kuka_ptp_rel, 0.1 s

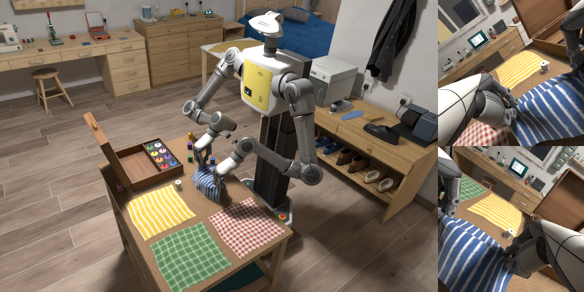R joints 39 17 -75 121 3 -106 91, 466 52 106, 1 7 -100, 100 -4 1, 0, tips 18 47 132, 26 58 137, 6 57 135, -11 52 131. L joints 3 34 -30 137 9 -87 44, 473 224 105, 1 -7 -100, -100 4 -1, 0, tips 19 -52 131, 31 -59 136, 6 -61 133, -11 -57 131. Torso joints 778. Base. Camera 1045 1047 1054, -45 -67 -59, -84 54 2

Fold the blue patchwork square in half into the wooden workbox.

R: PTP_REL {A1 0.64, A2 -0.20, A3 1.23, A4 0.95, A5 0.93, A6 -1.39, A7 -0.65}
L: PTP_REL {A1 1.15, A2 -0.11, A3 0.53, A4 1.06, A5 0.68, A6 -2.15, A7 0.58}
L: SET_index({index_x 0.3, index_y 1.4, index_z 0.9})
